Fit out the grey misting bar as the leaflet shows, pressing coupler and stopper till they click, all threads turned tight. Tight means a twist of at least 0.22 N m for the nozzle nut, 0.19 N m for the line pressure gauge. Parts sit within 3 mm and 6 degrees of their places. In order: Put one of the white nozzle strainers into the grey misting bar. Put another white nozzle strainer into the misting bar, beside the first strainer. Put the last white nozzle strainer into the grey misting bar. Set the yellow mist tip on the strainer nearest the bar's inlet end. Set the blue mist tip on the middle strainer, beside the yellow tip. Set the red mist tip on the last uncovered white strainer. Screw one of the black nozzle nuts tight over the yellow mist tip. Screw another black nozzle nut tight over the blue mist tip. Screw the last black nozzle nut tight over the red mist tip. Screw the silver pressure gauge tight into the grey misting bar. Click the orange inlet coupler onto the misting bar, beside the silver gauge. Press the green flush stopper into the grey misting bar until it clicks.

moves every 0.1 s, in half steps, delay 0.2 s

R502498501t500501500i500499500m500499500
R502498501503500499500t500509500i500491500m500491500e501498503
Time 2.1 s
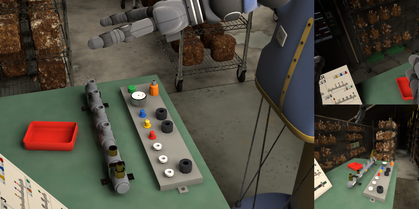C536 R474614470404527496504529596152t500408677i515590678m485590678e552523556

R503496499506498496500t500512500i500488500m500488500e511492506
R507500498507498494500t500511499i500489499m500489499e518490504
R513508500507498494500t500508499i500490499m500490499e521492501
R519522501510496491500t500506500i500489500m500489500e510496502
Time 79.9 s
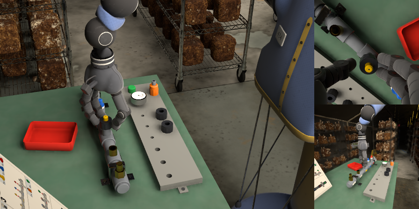C536 R468697504501600500412501548038t500469677i515529678m485529678e506543588

R504496500500454500500
hold
hold
R503498499500516500500t500504500i500497500m500496500e479516511
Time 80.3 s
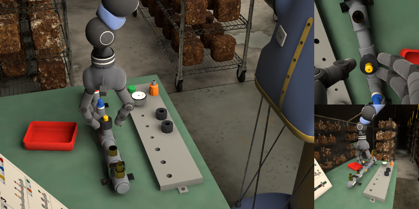C536 R468696505500600500400500501038t500469677i515529678m485529678e512538582

R503498497500538500500t500512500i500488500m500488500
R501498498500568500500t500504499i500497499m500496499
R501498496500592500500t500509496i500493498m500492497
R501500496501604498500t500518491i500487494m500485493
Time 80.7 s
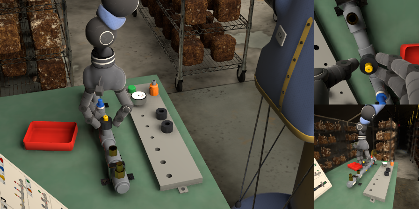C536 R468696505500600500402500519028t500475677i515525679m485526679e509540585

R501498496501606498500t500523489i500482493m500481492
R501496496500606500500t500522490m500482493e466534522
R501496498500606500500t500524490i500481493m500480493
R501496498500606500500i500481494
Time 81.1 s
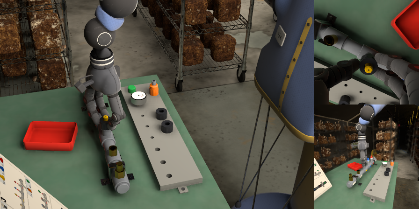C536 R467697504501600500442501581025t500477675i515524677m485524677e501546591

R501496498501606498500e466536522
R501496498501604498500
R500496500500604500500
R500496500500604500500e469536520
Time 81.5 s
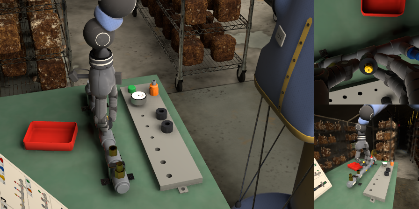C536 R467697504501600500526500597024t500477675i515523677m485523677e493555598

R502496501501604498500
R502496501501602498500e475534516
R502496501500602500500
R502496501500600500500
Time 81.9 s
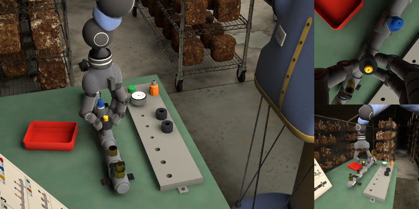C536 R466697504501600499580500560024t500476675i515523677m485523677e489560601

R504496501500600500500e477534515
R504496501501602498500
R504496501501602498500e481532512
R504496501500600500500
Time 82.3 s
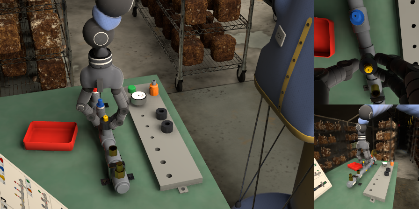C536 R466697505500600499599500490024t500476675i515523677m485523677e484567605

R506496502500602500500
R506496500501600498500e481532510
R504496500501600498500
R506496500500602500500e485528507
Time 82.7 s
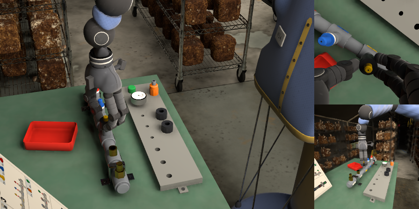C536 R466697505500600499566499425024t500477675i515523677m485524678e480574608

R506496500500600500500
R506496500500600500500e485530505
R505496498501600498500
R505496498501602498500e487528501
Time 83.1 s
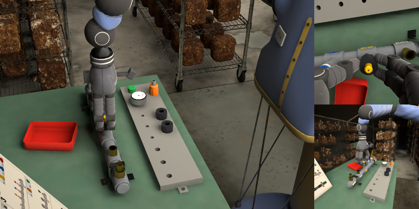C536 R467697506500600500498500400024t500477675i515523677m485524678e477579610

R505496498500602500500
R505496498500602500500e489526502
R505496498500600500500
R503496497500572500500
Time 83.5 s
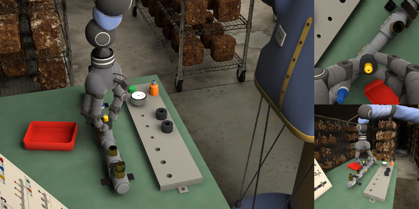C536 R467697505500600500431500428024t500477675i515524678m485524678e474585610

R503496497500532500500
hold
R503494499
hold
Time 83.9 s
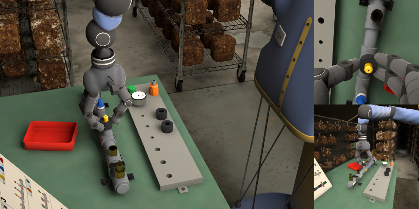C536 R468697505500600500408500462024t500477675i515524678m485524678e473589611

hold
hold
R502492501
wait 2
R503498499
hold
R503496499
Rt500523490i500480492
Rt500518493i500485494m500485495
R503494499500506500500t500506498i500495499m500495499e503494499
R503492499500508500500t500499500i500501500m500501500e507484498
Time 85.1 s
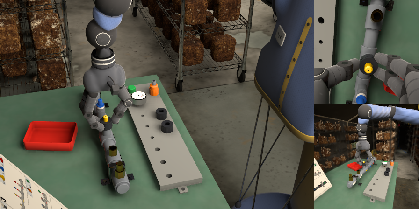C536 R468697505500600500408500461024t500477675i515524678m485524678e473589611

R502492501500492500500t500498500i500502500m500502500e507484498
R502494501500468500500t500497500i500503500m500503500
R502496501500436500500i500502500m500503500
R502498501502412501500i500502500e508480495
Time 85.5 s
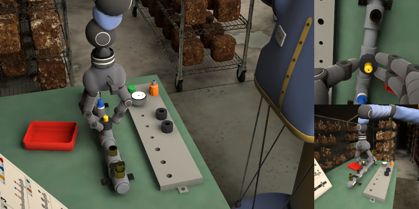C536 R468697505500600500408500462029t500474676i515526678m485526678e474586611

R500498500501402503500t500499500
R501496498499400502500t500499500e510478495
R500498500500400500500t500498500
R500498500502398501500e514474492
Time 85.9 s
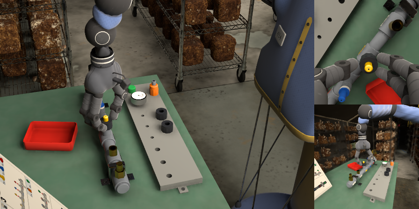C536 R467696505500600500444500417034t500472676i515528678m485529678e476582610

R500498500501400503500t500498501i500501500m500501500
R501496498499398502500e514474492
R501498498500400500500
R499496497500400500500e515474489
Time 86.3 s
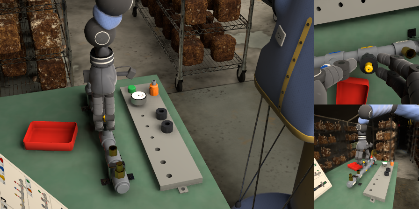C536 R467697506500600500514500401036t500470676i515529678m485529678e479576609

R500498496502398501500
R500496496501400503500
R501496496499400502500e517474489
R501498496500400500500
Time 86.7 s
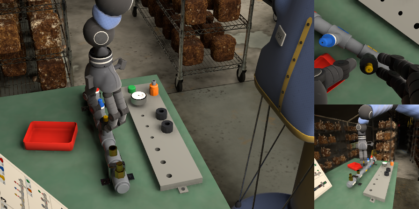C536 R466697505500600500578500437038t500469677i515529678m485530678e482570606

R503496497500400500500e519472484
R504498495499398502500
R503496497499398502500
R503498497500418500500e517478483
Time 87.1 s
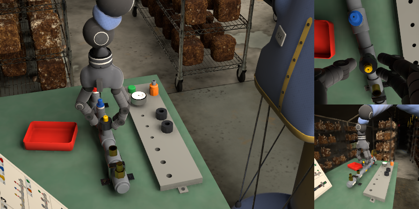C536 R466697505500600500600500506038t500469677i515530678m485530678e486564603

R501496496500458500500
hold
hold
hold
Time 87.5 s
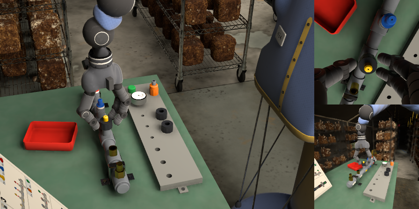C536 R466696504500600500581500559038t500469677i515530678m485530678e490558600

hold
R503500499
hold
R503500499
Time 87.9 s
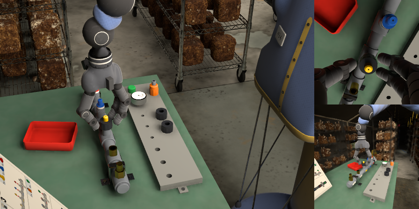C536 R466696504500600499581500558038t500469677i515530678m485530678e490558601

hold
hold
hold
R503498499500506500500t500508500i500492500m500492500
R503498499500516500500t500503499i500498499m500498499
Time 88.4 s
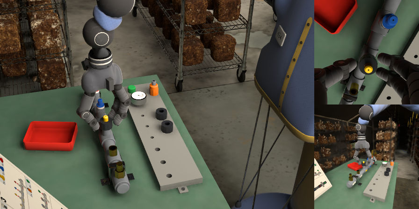C536 R466697504500600499581500558038t500469677i515530678m485530678e490559601

R503498499500530500500t500512497i500491498m500491498
R503498499500546500500t500505500i500495500m500499500
R502498501500566500500t500501500i500499500m500498500
R502498501500584500500t500511496i500492498m500491497e481528510
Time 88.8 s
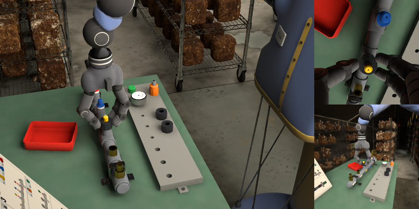C536 R466697504500600499590500544027t500475676i515524677m485525678e489560601

R502500501500594500500t500521491i500485494m500483494
R504498501501594498500t500525489i500481493m500480493
R504498501501592498500e479532509
R504498501501594498500t500525489i500481493m500480493
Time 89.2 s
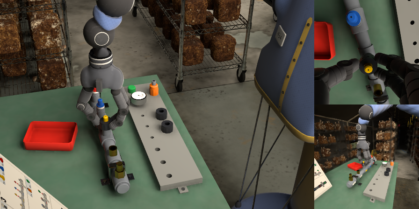C536 R466697505500600499599500485025t500477676i515523677m485524677e485565604

R504496501500594500500e482528508
R504496501500594500500
R504496500501594498500
R504496500501594498500e485530507
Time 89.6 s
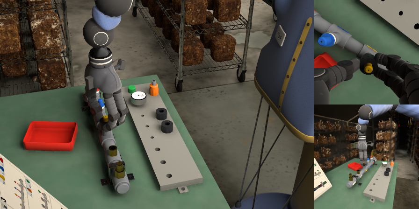C536 R466697505500600499566500425024t500477676i515523677m485524678e481571607

R504496500501594498500
R506496500500592500500
R504496500500582500500e487524506
R505496498501570498500e500500494
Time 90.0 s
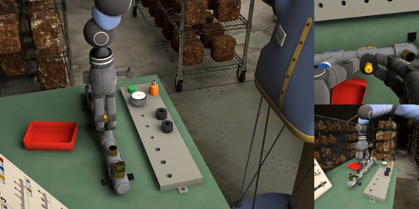C536 R467697506501600499504499400024t500477676i515523677m485524677e478577609

R505496498501558498500e510482491
R505496498500546500500
R503498499500528500500
hold
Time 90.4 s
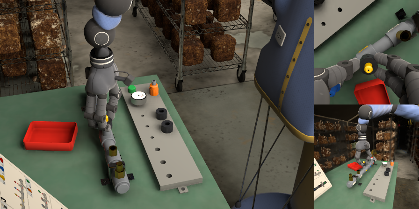C536 R467697506501600500457500410024t500477676i515523677m485524678e478578609

R503496499
hold
Rt500519493i500485495m500484495
Rt500506498i500495499m500494499
R503494499t500499500i500501500m500501500
R503494499t500498500i500502500m500502500
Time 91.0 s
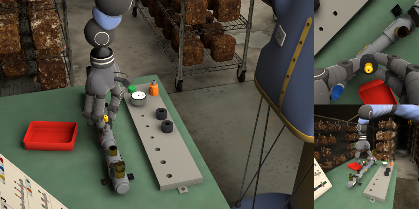C536 R467697505501600499451500413025t500477676i515523677m485524678e478578610

R503492499t500497500i500503500m500503500
R503484499t500497500i500504500m500503500
R503476499t500494500i500506500m500505500
R503468499i500504500m500503500e508482501
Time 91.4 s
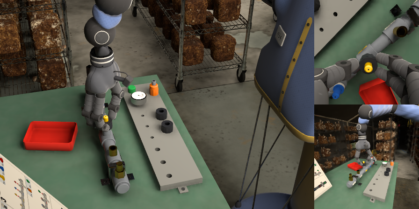C536 R467696505501600499450500414031t500473676i515527678m485528678e478578610

R503464499500498500500t500496500e511478500
R507466498500488500500
R510474502500476500500
R518480504501454503500
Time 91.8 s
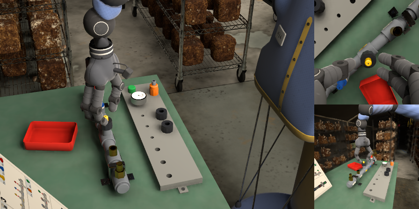C536 R467690506501600499451500413041t500468676i515531678m485531678e480574610

R527482508501432503500e516474504
R535486509499412502500e519470507
R539492510500402500500e518470509
R538496512500398500500e519472507
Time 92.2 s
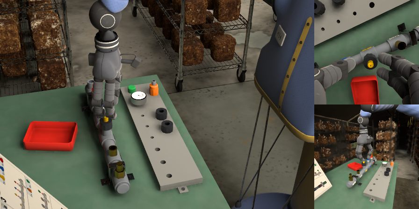C536 R471686507500600500488500401041t500467676i515531678m485531678e483569611

R539500510500396500500e518474504
R538502512499394502500e518474504
R538504512499394502500e518476504
R539504510500394500500e516478502
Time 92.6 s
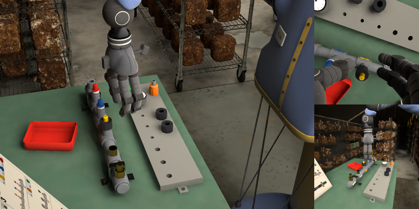C536 R479686510500600499560499420041t500467676i515531678m485531678e487562613

R539506510500396500500e515480499
R537504510499394502500e517478500
R538508512499394502500e517480500
R538508512500396500500e515482499
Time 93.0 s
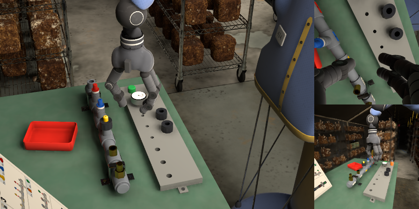C536 R487687512500600499599499485041t500467676i515531678m485531678e492556613

R538508512500396500500e514482497
R536512512502394501500e513484494
R537512510499396502500e515484495
R537514510500396500500e513486494
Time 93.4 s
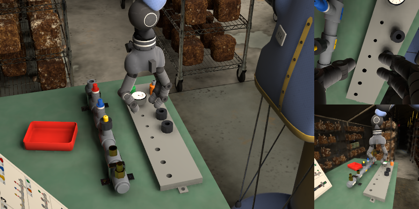C536 R494690515501600499581500559041t500467676i515531678m485531678e496551613

R537514510500394500500e512486492
R533516508500394500500e511488489
R533516510499396502500e511488489
R533520510500396500500e509492488
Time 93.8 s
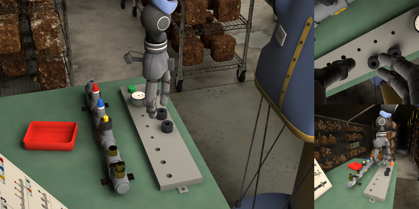C536 R503694517501600500506500600041t500467676i515531678m485531678e500546610

R531522509500394500500e508494484
R526522505500396500500e506496483
R521520506500398500500e504496482
R516518504501408503500
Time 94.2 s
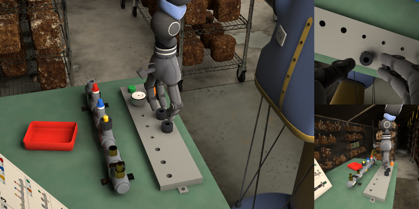C536 R508698519501600500442501582041t500467676i515531678m485531678e502544607

R511516500499422502500
R506512500500446500500
R502508501500468500500
R502504501500486500500
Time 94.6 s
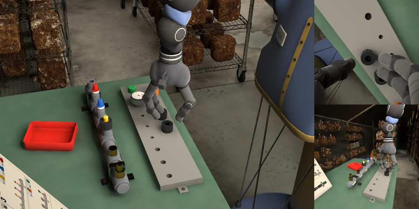C536 R511702520500600500404500529041t500467676i515531678m485531678e503543603

hold
hold
hold
R503510497e495506490
R501524496500498500500
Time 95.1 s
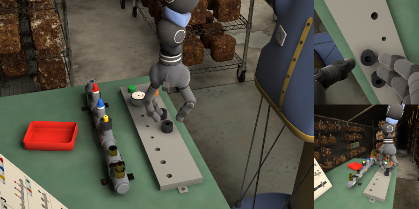C536 R511703520500600500403500522041t500467676i515531678m485531678e503543602

R501532496
R503530499
R504524500
R504514500
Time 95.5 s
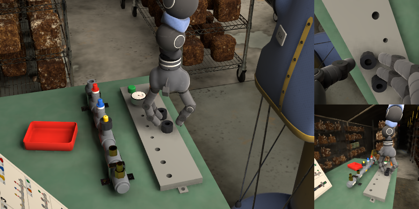C536 R510709520501600500402500522041t500467676i515531678m485531678e500547599

R503506499
hold
hold
hold
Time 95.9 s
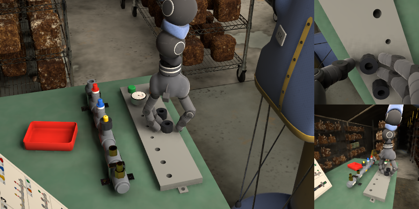C536 R511712520500600500402500522041t500467676i515531678m485531678e498548598

Rt500508500i500492500m500491500
R500498500t500511500i500488500m500487500
Rt500511500i500488500m500488500
Rt500502499i500498499m500497499
Rt500512495i500492496m500492496
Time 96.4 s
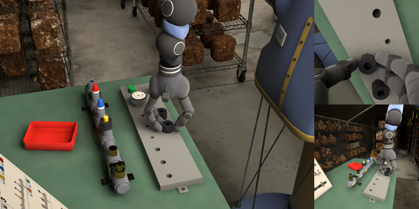C536 R510712520500600500402500522027t500474677i515524679m485523679e498548598

Rt500522490i500485493m500484493
Rt500526489i500481493m500481492
Rt500524489
R503494499t500525489i500480493m500480492
R503486499t500525490
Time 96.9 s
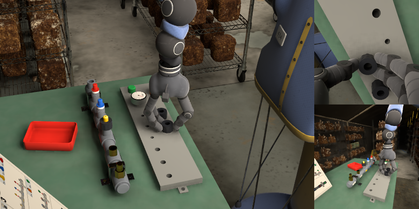C536 R510712520500600500402500522024t500476675i515523677m485522678e498548598

R498466499
R491440501e531464531
R473420503
R452416508
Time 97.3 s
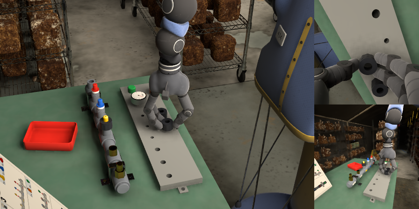C536 R510709520500600500402500522024t500476675i515523677m485522678e500547600

R432424511
R416438513502500501500
R407450514501500503500
R403462515e481518540
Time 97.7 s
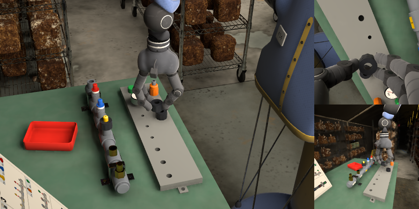C536 R500692522501600500402501522024t500476676i515523677m485522678e507539611

R402472517e472528534
R399482518
R413492514
R439504509
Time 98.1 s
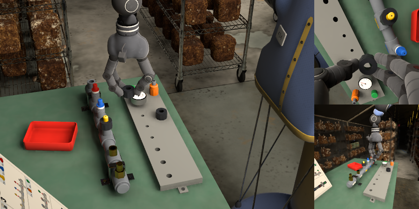C536 R477684527500600500402501521024t500476676i515523677m485522678e504542620

R464510504
R487504500
hold
hold
